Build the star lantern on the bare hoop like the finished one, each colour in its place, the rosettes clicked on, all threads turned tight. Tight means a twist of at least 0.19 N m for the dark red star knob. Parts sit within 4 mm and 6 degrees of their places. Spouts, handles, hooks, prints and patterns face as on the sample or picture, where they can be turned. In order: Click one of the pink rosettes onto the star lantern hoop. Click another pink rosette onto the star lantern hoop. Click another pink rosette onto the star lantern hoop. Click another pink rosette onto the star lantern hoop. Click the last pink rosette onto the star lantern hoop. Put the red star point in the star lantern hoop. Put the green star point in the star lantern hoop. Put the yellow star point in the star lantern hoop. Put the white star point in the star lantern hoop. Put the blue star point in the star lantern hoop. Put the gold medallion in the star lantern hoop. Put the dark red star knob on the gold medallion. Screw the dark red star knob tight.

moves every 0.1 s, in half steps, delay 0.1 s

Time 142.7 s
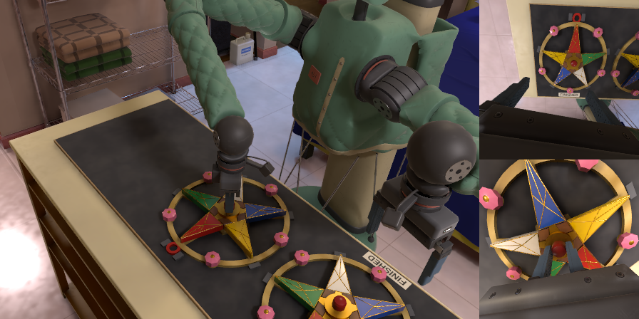C539 R501695446500600500496500400027e465596560 L570642367500600500451500587110e677641404

R500496502500598500500
R501496504500564500500
R501496504
R501496504500504500500
hold
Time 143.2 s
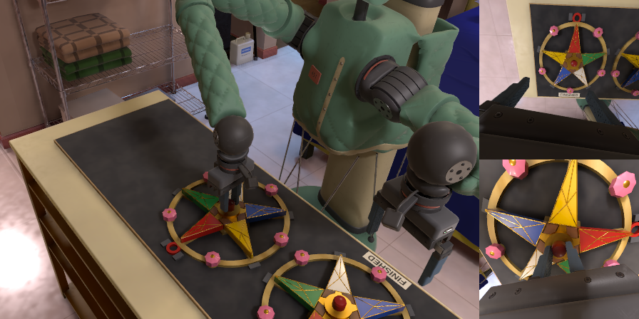C539 R501695446501600500428500430027e471588559 L570642367500600500451500587110e677641404

R500496502500500500512
hold
hold
hold
R501498504500492500500
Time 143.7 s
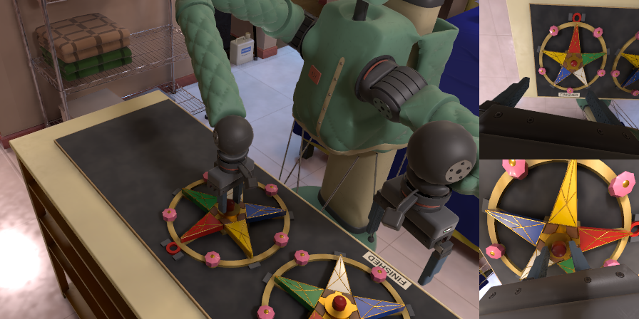C539 R501694446501600500428500430039e471588559 L570642368500600500451500587110e677641404

R501496504500456500500
R500496502500416500500
R500498502500396500500
R500498502500392500500
R501498504498390500500
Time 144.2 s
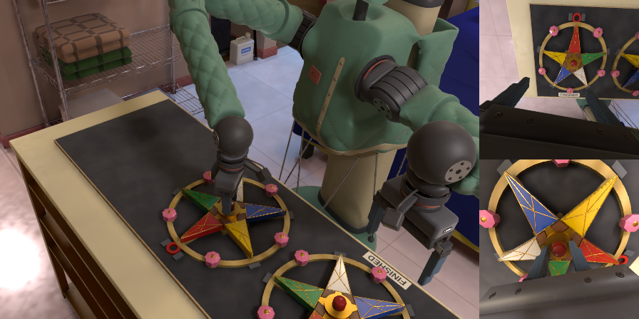C539 R501694446501600500481501402039e466594560 L570642368500600500451500587110e677641404

R501496504498392500500
R501496504500390502500e483550490
R502496501500388500500
R500498502500390500500
R499498502500392500500e487546491
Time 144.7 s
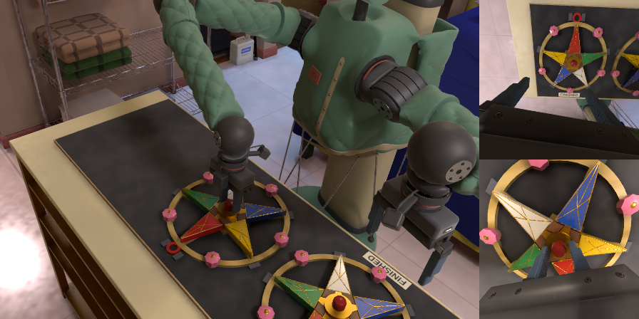C539 R501694446500600500572500431039e459606561 L570642367500600500451500587110e677641404

R500498502500390500500
R502498501500392500500
R502496501498392500500
R501496504500390500500
R501496504500392500500e493540489
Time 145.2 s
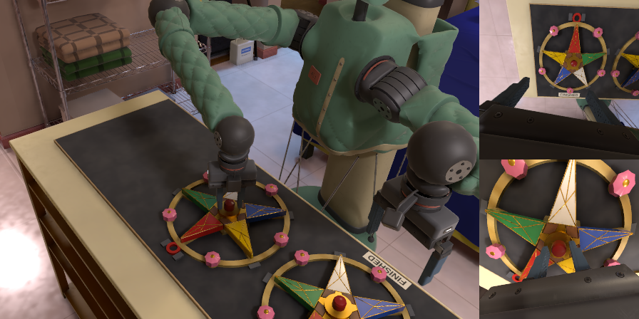C539 R501694446499600500597501523039e455616562 L570642367500600500451500587110e677641404

R500498502500390500500
R500498502500390500500
R501498504500392500500e498532490
R500496502500390498500
R500496502500390500500
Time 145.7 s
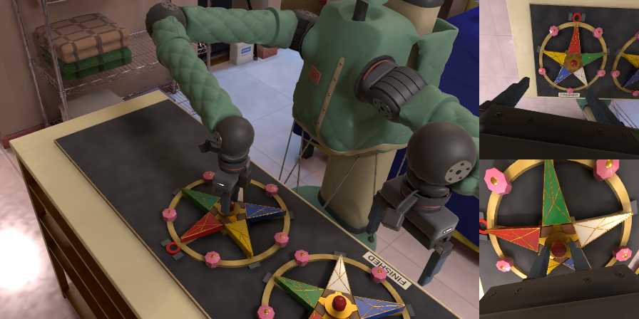C539 R501694446500600500533500594039e452623562 L570642367500600500451500587110e677641404

R501498504500392500500
R500498502500388500500
R500498502500388500500e502524489
R502498501500388500500
R501496504500392500500
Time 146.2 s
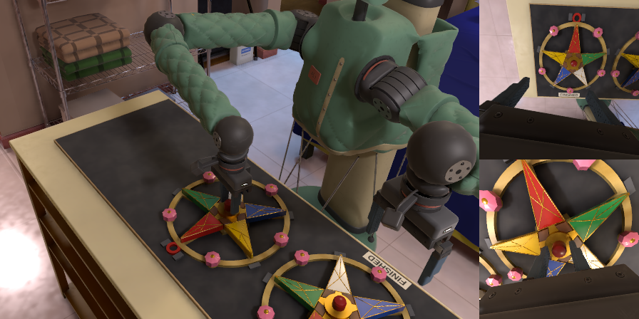C539 R501695446500600500439500579039e450629562 L570642367500600500451500587110e677641404

R501496504500390500500
R500496502500392500500
R500498502500398500500
R500498502500434500500
R501496504500476500500
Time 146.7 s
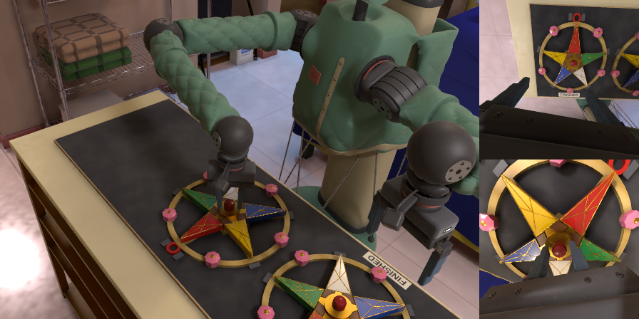C539 R501695446500600500400500497039e450635562 L570642367500600500451500587110e677641404

hold
R500496502498500500483
hold
R500498502500500500500
R501498504500500500491
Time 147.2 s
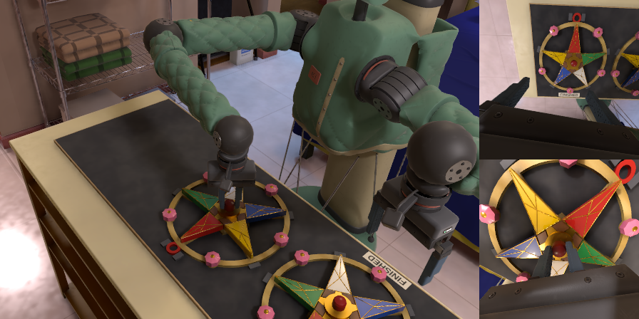C539 R501694446500600500400500492027e449635562 L570642368500600500451500587110e677641404

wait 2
R501498504500516500500
R501500504500538500500
R501500504500568500500e508492490
R501500504500592500500
R500500502500604500500
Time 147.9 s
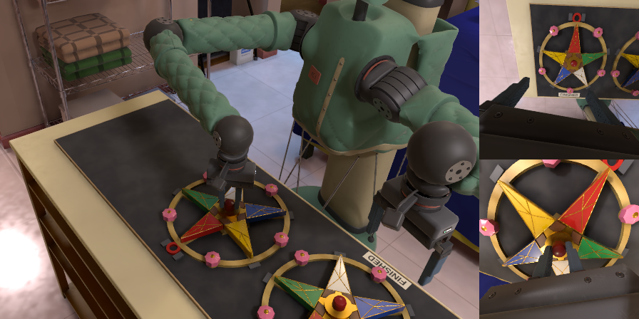C539 R501694446500600500402500518026e450634562 L570642368500600500451500587110e677641404

R500500502500608500500
R500500502500608500500
R501500504500608500500
R501500504500608500500e510484489
R500500502500608500500
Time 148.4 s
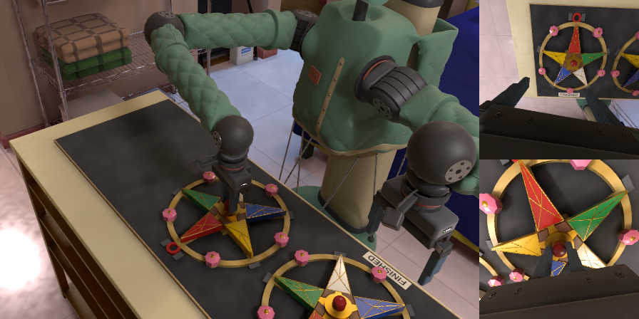C539 R501694446500600500458500591026e450629562 L570642368500600500451500587110e677642404

R502500501500606500500
R502498501500606500500
R500498502500608500500e512482489
R500498502500608500500
R500498502500608500500
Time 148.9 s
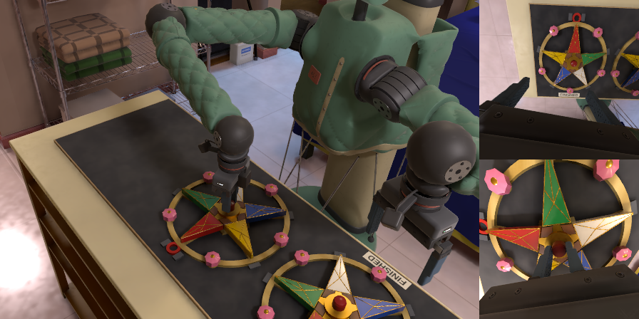C539 R501694446500600500552500586026e452623562 L570642368500600500451500587110e677641404

R500498502500608500500
R500498502500608500500e517476486
R500498502500608500500
R500498502500608500500
R501498504500608500500
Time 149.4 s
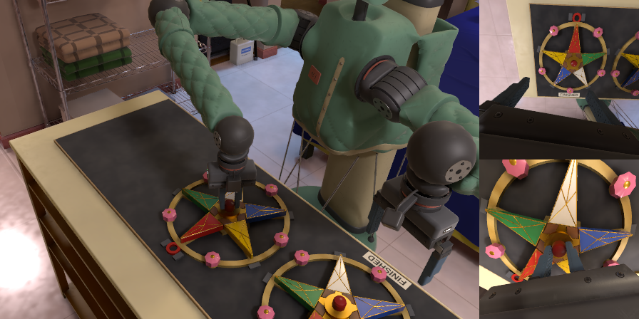C539 R501695446500600500600500505026e455615562 L570642368500600500451500587110e677641404

R501498504500606500500
R501498504500606500500e521472485
R501498504500606500500
R501498504500606500500
R501498504500606500500
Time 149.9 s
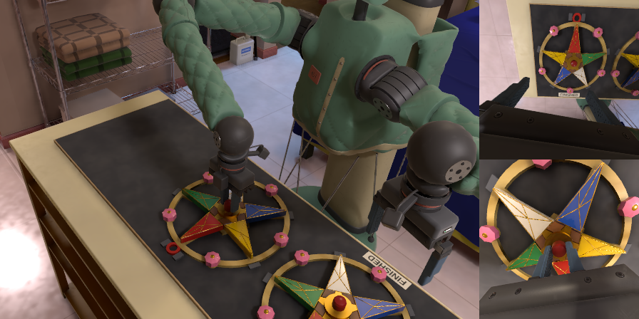C539 R501695446500600500560500420026e459606561 L570642367500600500451500587110e677641404

R500498502500606500500
R501498504500608500500
R501498504500608500500e536464479
R500498502500606500500
R500498502500598502500
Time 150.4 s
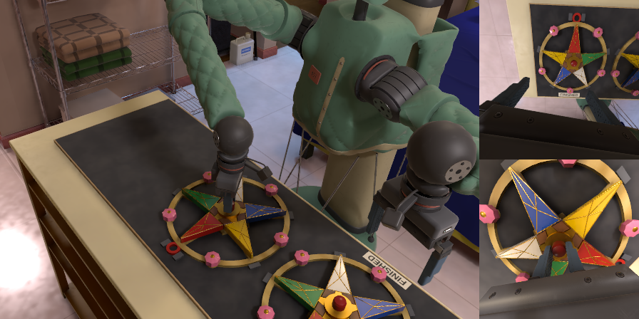C539 R501695446501600500477500403026e465595560 L570642368500600500451500587110e677641404

R501498504500562502500
hold
R501498504500504500500
hold
R500498502500498500512
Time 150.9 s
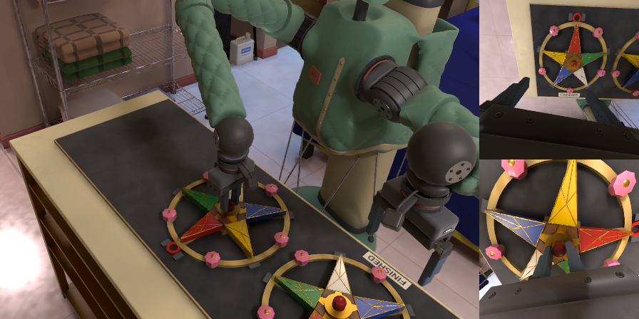C539 R501695446500600500428500431026e470589559 L570642367500600500451500587110e677641404

hold
hold
hold
R501496504500494500500
R501496504500460500500
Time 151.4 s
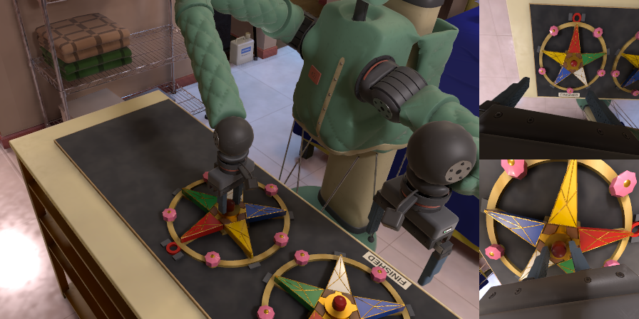C539 R501695446500600500428500430038e470589559 L570642367500600500451500587110e677641404

R501496504500420500500
R499496502500400500500
R500498502500400500500
R502498501500400500500
R500496502500400500500
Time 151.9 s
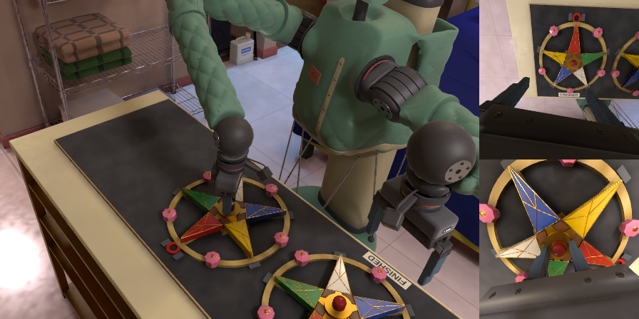C539 R501695446500600501486501401038e464597560 L570642368500600500451500587110e677641404

R501496504500398500500
R501498504498398500500
R500498502500398500500
R500496502500398500500e489544488
R502496501500400500500
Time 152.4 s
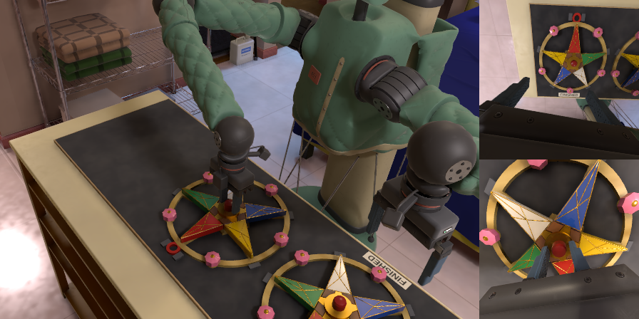C539 R501695446500600501571501430038e458608561 L570642368500600500451500587110e677641404

R501498504500400500500
R500498502500398498500
R500498502500404498500
R500498502500438500500
hold
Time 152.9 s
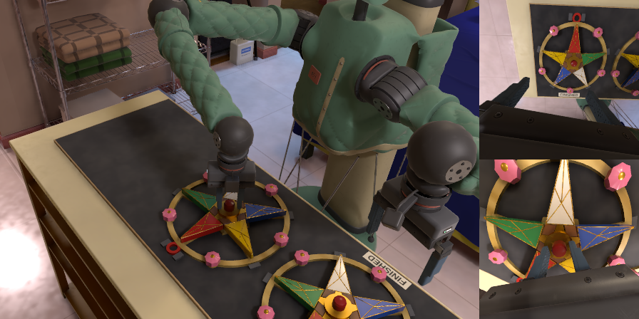C539 R501695446500600500599500513038e454617562 L570642368500600500451500587110e677641404

R503496503498496500500
R502496501498500500483
R500496502
hold
hold
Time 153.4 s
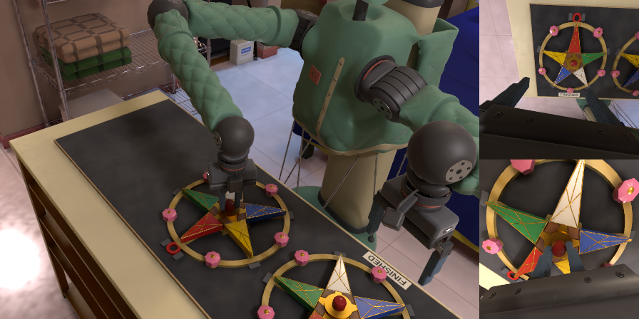C539 R501695446500600500597500523027e454618562 L570642368500600500451500587110e677641404

hold
R501496504500500500492
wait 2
R501496504500538500500e511492487
R501496504500574500500
R501496504500588500500
R501496504500592500500
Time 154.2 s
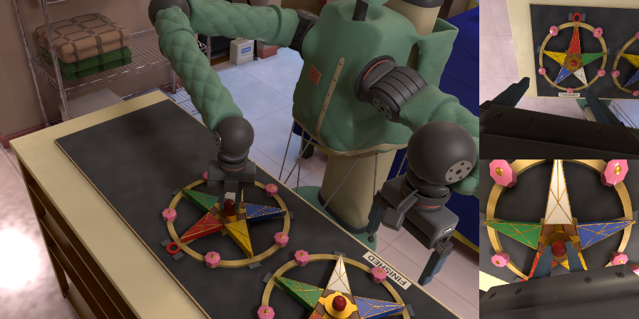C539 R501695446500600500599500490026e455615562 L570642367500600500451500587110e677641404

R501496504500592500500
R501496504500590500500e519478485
R501496504500592500500
R503496503500592500500
R503496503500590500500
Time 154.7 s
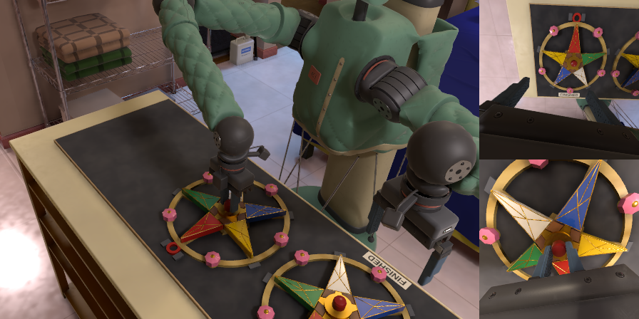C539 R501695446500600500560500420026e458607561 L570642368500600500451500587110e677641404

R503496503500588500500
R503496503500562500500
R503496503500536500500
R502496501500522500500
R502496501500520500500
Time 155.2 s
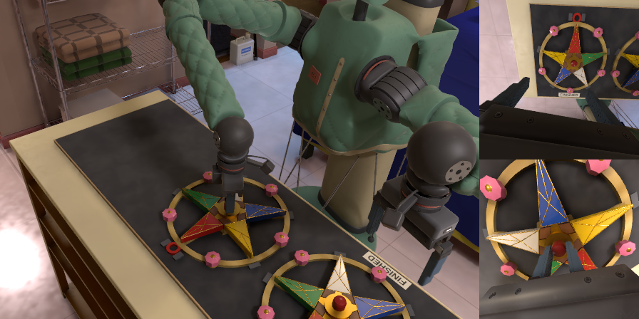C539 R501695446500600500509500400026e462601561 L570642367500600500451500587110e677641404

R503496503500520500500
R503496503500520500500
R503496503500520500500e511498485
R502496501500520500500
R502496501500520500500
